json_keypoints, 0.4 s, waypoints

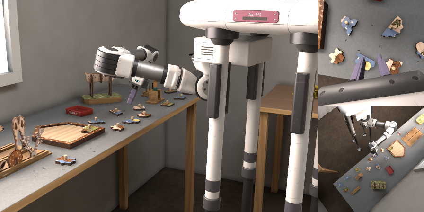R 665 -90 942, 33 17 -93, 48 -88 1, 30. Base. Camera -463 1308 1385, 55 -79 -25, -82 -57 1
{"arm": {"points": [625.6, -110.7, 1053.5, 652.6, -67.9, 941.8, 676.8, -112.1, 942.1]}, "base": [0.0, 0.0, 0.000]}

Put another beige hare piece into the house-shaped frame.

{"arm": {"points": [618.1, -227.1, 1051.3, 660.5, -200.7, 939.3, 662.4, -251.0, 939.5]}}
